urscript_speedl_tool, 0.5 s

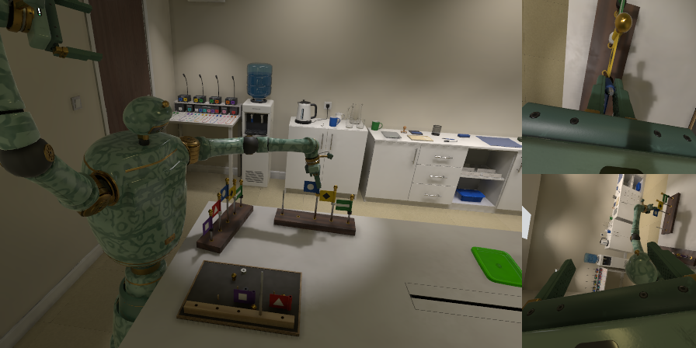R -390 7 794, 63 21 75, 28 84 -47, 110. L 309 672 1420, 30 95 -6, -20 0 -98, 13. Base. Camera 901, 1 40 92, 100 -3 0

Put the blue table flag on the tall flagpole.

speedl(in_tool([0.000, 0.000, 0.000, 0.00, 0.00, 0.00]), a=5) # right
rq_move(0) # right
speedl(in_tool([-0.001, -0.002, 0.001, 0.00, 0.00, 0.00]), a=5) # left
rq_move(170) # left
set_base([0.000, 0.000, 0.000])
